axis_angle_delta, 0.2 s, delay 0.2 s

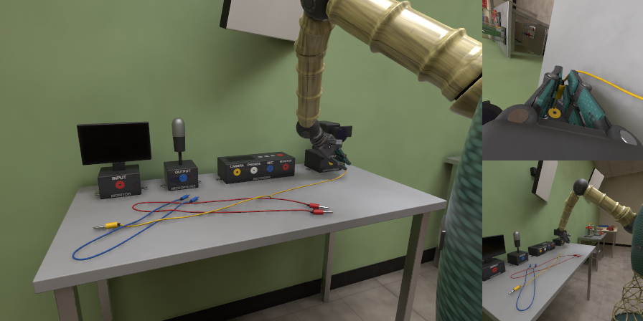R 554 -697 62, -41 -62 -67, 37 56 -74, 13. Base. Camera 209 443 372, 58 -77 -26, -80 -60 0

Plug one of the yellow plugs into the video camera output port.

position: 0.4 -0.2 -0.4; rotation: -0.32 0.95 0.00 0.5; gripper: 0.0
base: 0.0 0.0 0.0
